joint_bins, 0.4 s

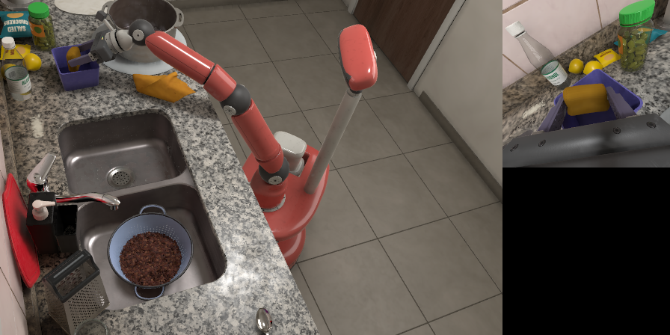R joints 64 26 -25 48 37 51 161, 267 -671 990, 42 -77 -47, -90 -41 -14, 70. Torso joints 192. Camera 1219 127 2029, -62 -11 -78, -38 91 17

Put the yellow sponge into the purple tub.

127 131 128 129 127 127 127 160 128
